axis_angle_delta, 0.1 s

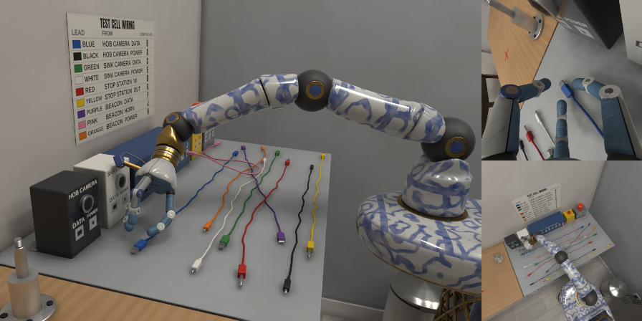R 679 330 47, 1 76 -65, -1 -65 -76, 40, tips 0 -28 146, 24 14 146, -24 14 146. Base. Camera 317 962 433, 23 -92 -32, -96 -26 7

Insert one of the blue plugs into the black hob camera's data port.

position: -0.4 0.3 -0.4; rotation: 0.00 0.01 -1.00 1.5; gripper: 3.5; thumb: 0.0 0.4 0.0; index: -0.4 -0.2 0.0; middle: 0.4 -0.2 0.0
